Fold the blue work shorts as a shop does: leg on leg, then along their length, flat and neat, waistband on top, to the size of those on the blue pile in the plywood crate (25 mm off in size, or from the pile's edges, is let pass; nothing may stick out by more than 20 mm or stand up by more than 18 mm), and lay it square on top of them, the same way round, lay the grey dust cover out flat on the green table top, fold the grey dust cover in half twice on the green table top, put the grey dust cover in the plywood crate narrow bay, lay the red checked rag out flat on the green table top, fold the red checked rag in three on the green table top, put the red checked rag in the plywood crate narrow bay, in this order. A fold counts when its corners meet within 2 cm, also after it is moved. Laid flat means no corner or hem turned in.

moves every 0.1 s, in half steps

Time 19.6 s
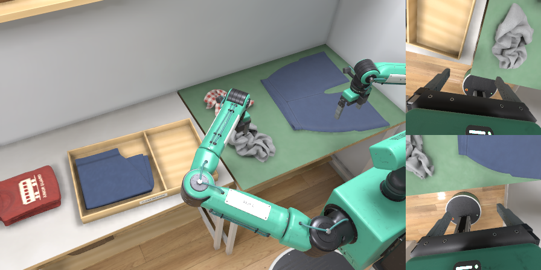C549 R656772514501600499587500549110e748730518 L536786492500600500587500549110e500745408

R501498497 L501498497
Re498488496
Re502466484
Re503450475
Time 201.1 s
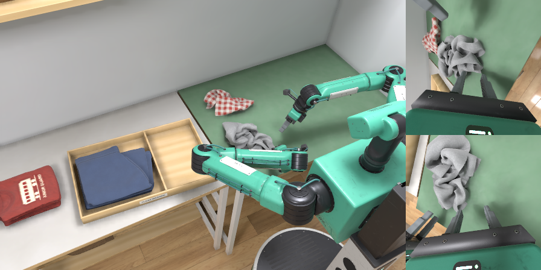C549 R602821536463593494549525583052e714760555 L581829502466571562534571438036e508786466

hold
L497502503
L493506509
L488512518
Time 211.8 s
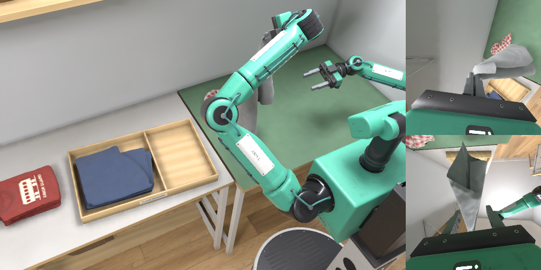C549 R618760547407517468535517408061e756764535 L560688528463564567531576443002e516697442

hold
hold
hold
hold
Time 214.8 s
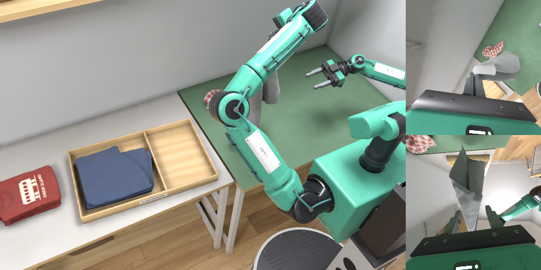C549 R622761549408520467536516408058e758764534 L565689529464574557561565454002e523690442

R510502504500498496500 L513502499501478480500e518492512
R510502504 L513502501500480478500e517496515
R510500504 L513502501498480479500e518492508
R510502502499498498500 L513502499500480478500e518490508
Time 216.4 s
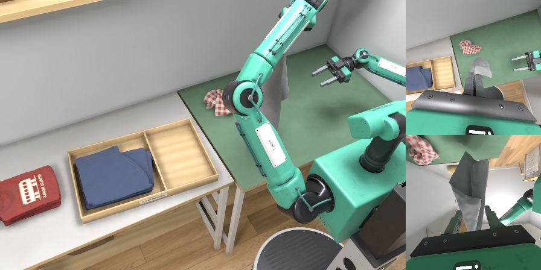C549 R631764555411526463541511409054e761762532 L577692533485591540599514505002e533688450

R510502504501500497500 L515500500500478478500e508500508
R510502504500500496500 L515500500498478479500e509498507
R510500502 L517500499501480480500
R510500502499498498500 L516500502501480480500
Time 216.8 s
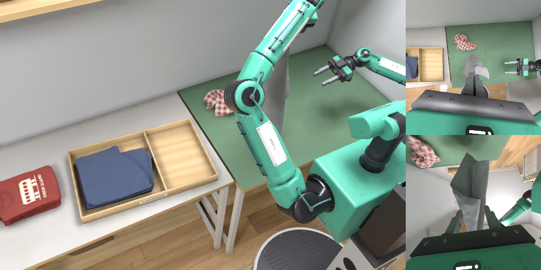C549 R634764557411528463541510409052e761762531 L581692534493592537598499520002e534688451

R509502505499498498500 L514500503500480478500
R509502505 L514500503500480478500
R509502505500498496500 L513500501500480478500
R510500502 L513498499499480481500
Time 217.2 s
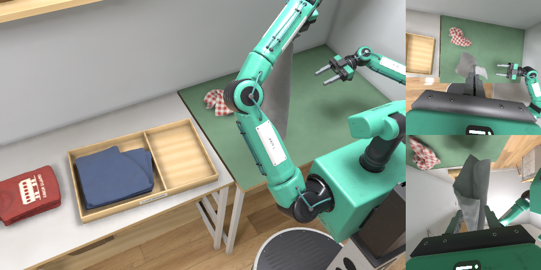C549 R636765559412529462542509410052e762762531 L584693535502593537593485534002e534689452

R507500501 L511498500499482483500
R505500502 L509500501499488487500
R504500500499500498500 L506500500501492491500
hold
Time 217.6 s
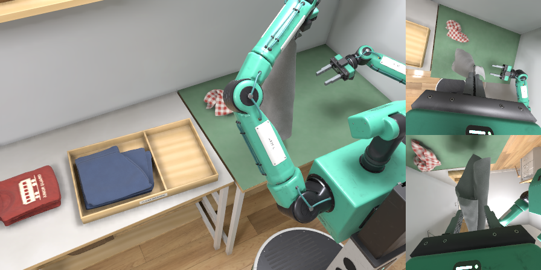C549 R637766560413530461543508410052e762762531 L586693536507593537587477543002e533689453

hold
hold
hold
hold
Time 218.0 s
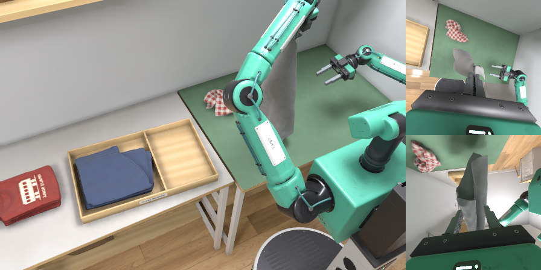C549 R637766559413531461543508410052e762762530 L586693536507593537587476544002e533689453

hold
hold
hold
hold
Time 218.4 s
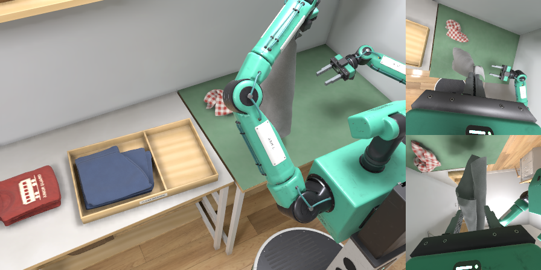C549 R637766559413531461543508410052e762762530 L586693536507593537587476544002e533689453

hold
hold
hold
hold
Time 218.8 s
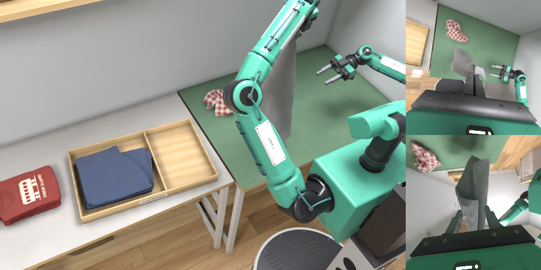C549 R637766559413531461543508410052e762762530 L586693536507593537587476543002e533689453

hold
hold
hold
hold
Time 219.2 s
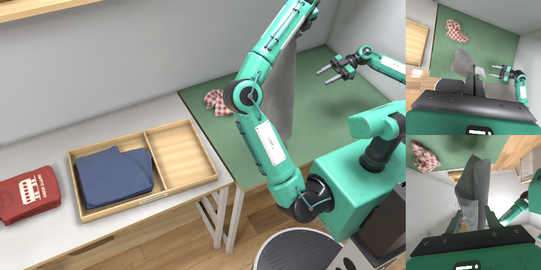C549 R637766559413531461543508410052e762762531 L586693536507593537587476543002e533689453

hold
hold
hold
hold
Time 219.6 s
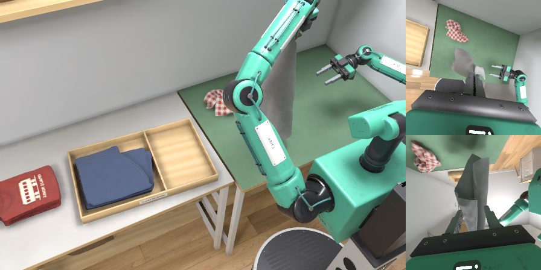C549 R637766559413531461543508410052e762762531 L586693536507593537587476543002e533689453

hold
hold
hold
hold
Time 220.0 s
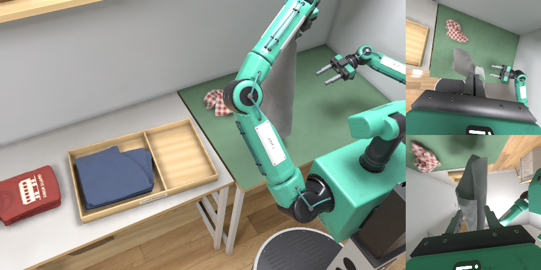C549 R637766559413531461543508410052e762762530 L586693536507593537587476543002e533689453

hold
hold
hold
hold
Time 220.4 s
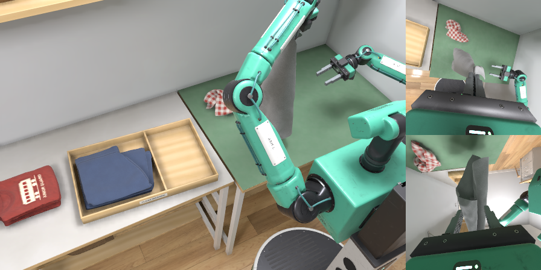C549 R637766559413531461543508410052e762762530 L586693536507593537587476543002e533689453

hold
hold
hold
hold
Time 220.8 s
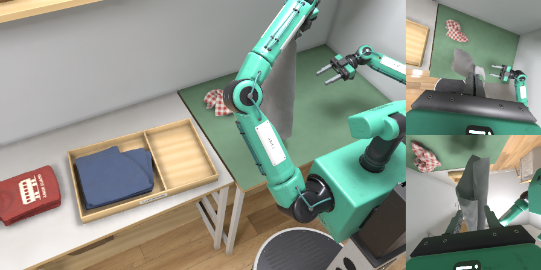C549 R637766559413531461543508410052e762762530 L586693536507593537587476543002e533689453

hold
hold
hold
hold
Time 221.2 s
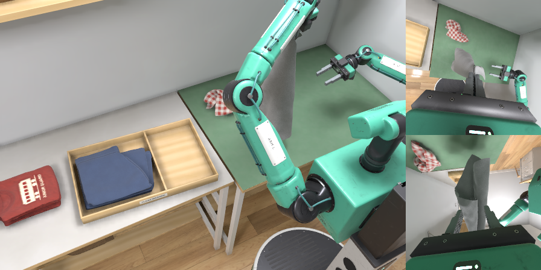C549 R637766559413531461543508410052e762762530 L586693536507593537587476543002e533689453

hold
hold
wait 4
L497498497
R497500499497500497500 L496502502
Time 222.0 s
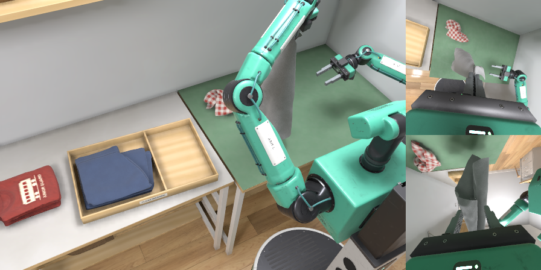C549 R637766559413531461543508410052e762762530 L586693536507593537587476543002e533689453

R496504500492502490500 L496510510
R492510501485504485500 L492518518
R489516500481506480500 L491524521
R488518498478506479500 L492528516
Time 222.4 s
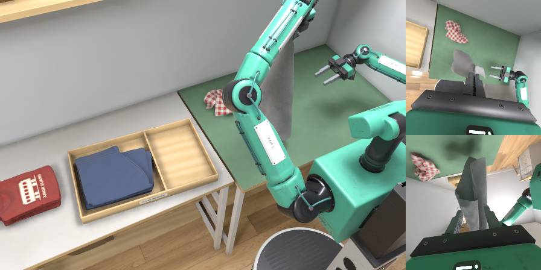C549 R636768560415534460542498409052e760761532 L585696539507593537587476544002e533691455

R488518498478506479500 L491530510e492510506
R486520497480508478500 L494532500500500500500
R483522496479510476500e480486515 L494534492498502501500
R481526495481510475500e477486518 L492538482
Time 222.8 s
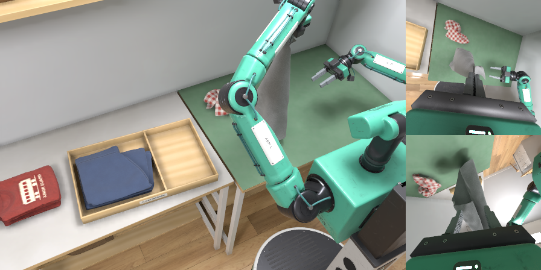C549 R633773560419542459533475409052e757759535 L584704541507593536587477543002e530694455

R479526496482510477500e473490520 L486540471496504500500
R475528493482510477500e472492520 L480540463496504500500
R475532491480510478500e470494521 L477544455496504500500
R473530492480510478500e466492523 L478544451498504501500
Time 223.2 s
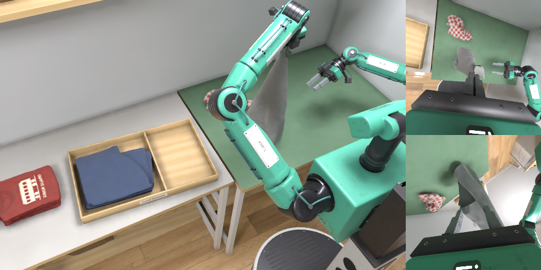C549 R629779559424550457521457412052e752757539 L581713535508594534588478542002e521697451

R472534490481510475500e464492523 L476546447496506502500
R471534488481510475500e465488521 L473548446
R469532489482510477497e462492522 L474546448496504500500
R470534491482510477500e460496523 L476546447496504500500
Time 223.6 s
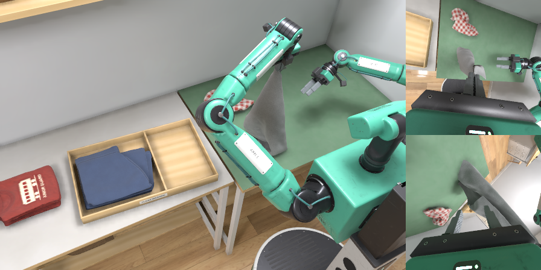C549 R623787558430556455506443418049e745755543 L576723524508595531590480539002e512703444

R470532491482510477500e461488521 L478542451496504500500
R469536489484512476500e460486519 L479548455496504500500
R468536491487516475497e458492519 L479548455496506500500
R468534491487516475500e458490519 L480544456
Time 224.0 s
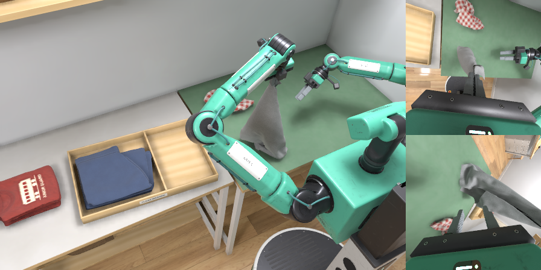C549 R616794556437562454489434426046e737753547 L571733515509595528591480536002e504709437

R468536491488516477500 L481546454497504499500
R466540490488516477500 L481548454496506500500
R466540490487516475496 L479548455
R466540490486516476500 L480546456497504499500
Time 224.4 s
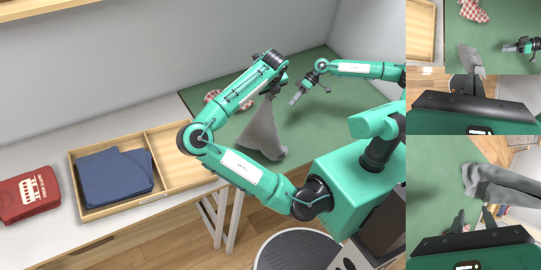C549 R609803555443569455469431435042e728751550 L567743506510596526592481534002e497715430

R465540489486516478500 L479546455497504499500
R468536490489514479500 L482542457496504500500
R471532493490512480500 L485536463498504501500
R478524494492508486500 L489528472498504501500e488516477
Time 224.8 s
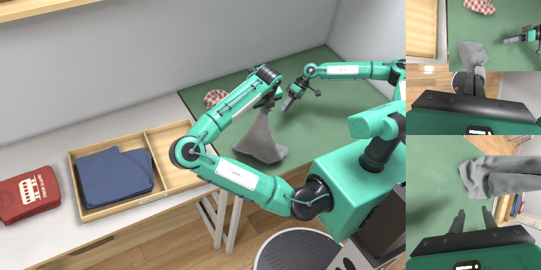C549 R602811553450573454451432445042e717750553 L563753498511596524593481531002e492722423

R486518493496506491500 L492520482
R494508496498504494500 L499508487
hold
hold
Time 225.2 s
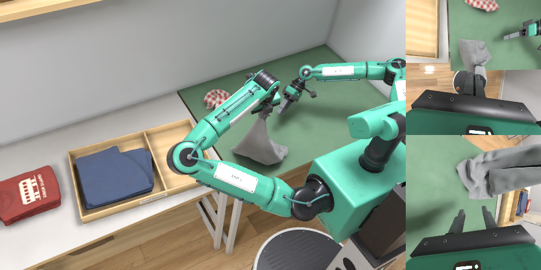C549 R600813553452574453446433449042e714750554 L562756495511597523593482530002e491723420

hold
hold
hold
R502498499 L503498501
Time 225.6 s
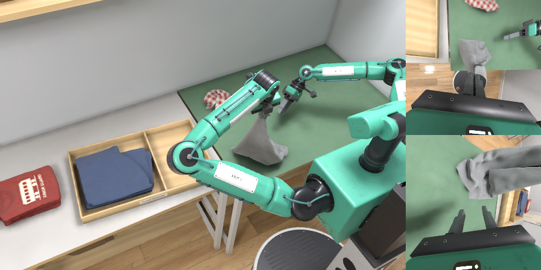C549 R600813553452574453446433449042e714750554 L562755495511597523593482531002e491723420

hold
hold
hold
hold
hold
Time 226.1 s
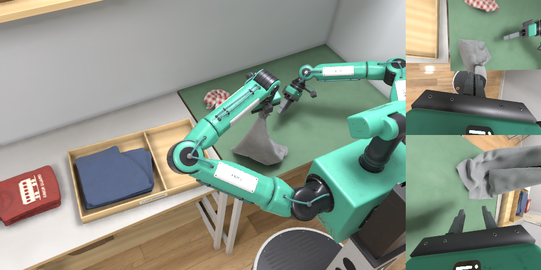C549 R600813553452574453446433449042e714750554 L562755496511597523593482531002e491723421

hold
hold
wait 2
R497500493506498498500
R490504487511494495500
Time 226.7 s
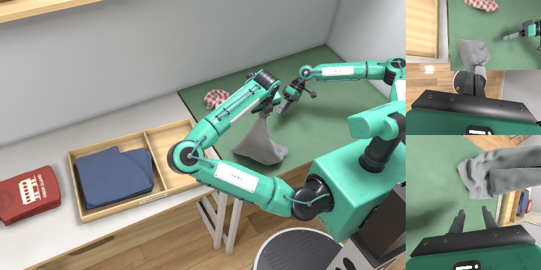C549 R600814552453576455446435446042e713749554 L562755496511597523593482531002e491723420

R481512480516490491500
R474518474521488487500e445468503
R471522473524488486500e435460501
R474522474524488486500
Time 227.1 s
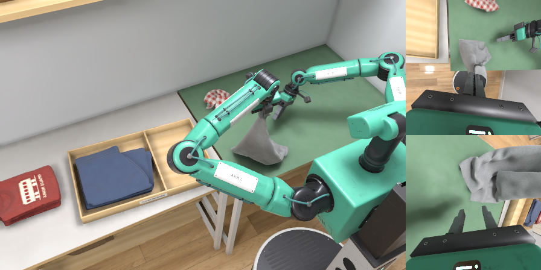C549 R594818547464586463446449433042e704743554 L562756496511597523593482531002e491723421

R477524475524488486500
R478526479522486486500
R479528481522486486500
R479528481524488486500
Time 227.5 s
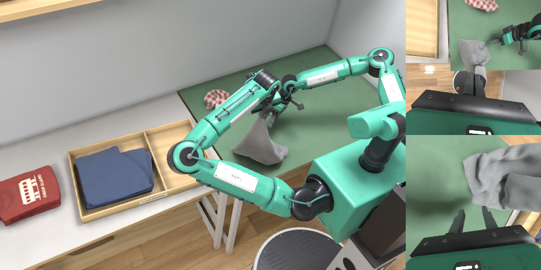C549 R589824543476594475449466421042e690737553 L562755496511597523593482531002e491723421

R479528481524488486500
R480530482522486485500
R483534485521486483500
R486536486521486483500
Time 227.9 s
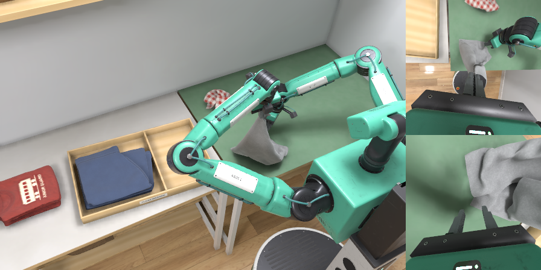C549 R585831540489599489455485412042e675732550 L562755496511597523593482531002e491723421

R488534488519488483500
R489528489516490487500
R492522492511492491500
R496514495508494492500
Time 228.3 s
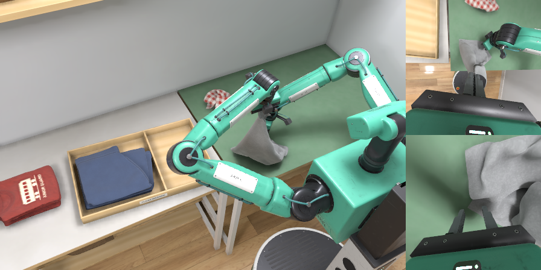C549 R583837538499600499460498408042e663732546 L562755496511597523593482531002e491723421

R501508497
hold
hold
hold
R502502499
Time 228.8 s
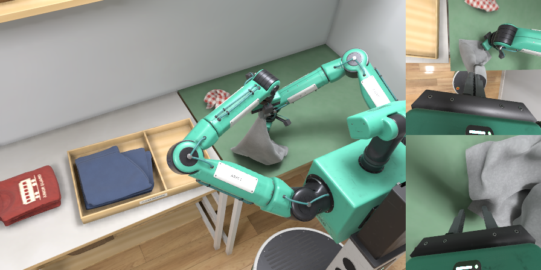C549 R583838538500600500461500408042e661732546 L562755496511597523593482531002e491723421

R502506499
R502514499
R502518499
R502518499
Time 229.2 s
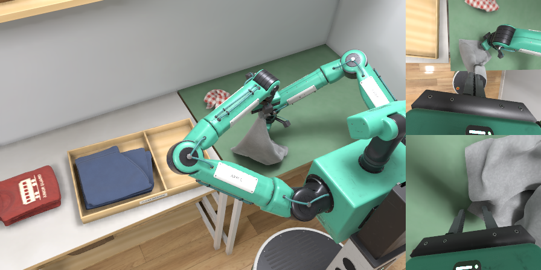C549 R583840538500600500461500408042e660734546 L562755496511597523593482531002e491723421

R502516499
R502512499
R502506499
R504502498
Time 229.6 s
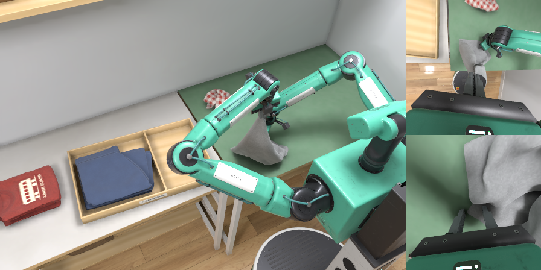C549 R583843538500600500461500408042e659735546 L562755496511597523593482531002e491723421

hold
hold
R502500499
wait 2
R502502499500500500494e492498497
R501502497e492498497
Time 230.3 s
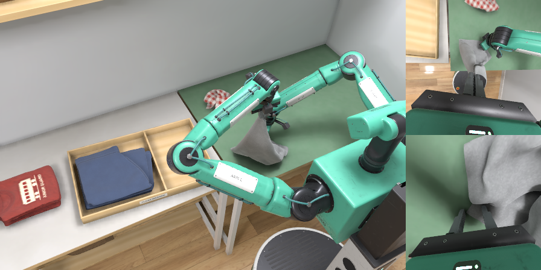C549 R582843538500600499461499408036e659735546 L562755496511597523593482531002e491723421

R502500495502500499494e493504499
Re496506500
R500502496500500500494
R500502494 L504498498
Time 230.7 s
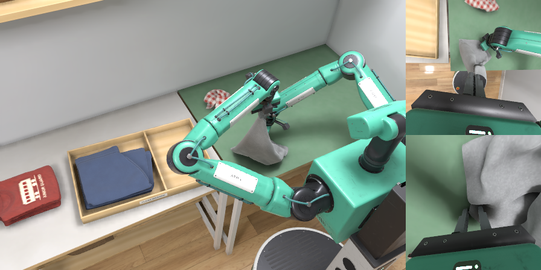C549 R582843537500600500461500408024e658735546 L562756496511597523593482531002e491723421

R499500492500500500494
R499502492
R500502494502498499494
R501500493
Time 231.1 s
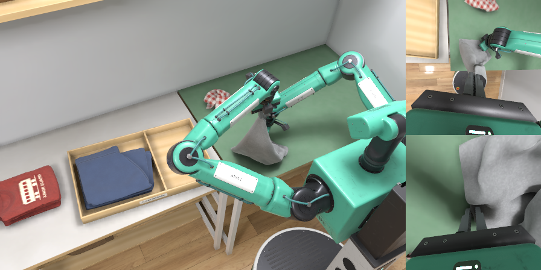C549 R582843536500600500461499408012e658735545 L562756496511597523593482531002e491723421

R501502493500500500497
R500502494
R500502494500500500495
R499502492
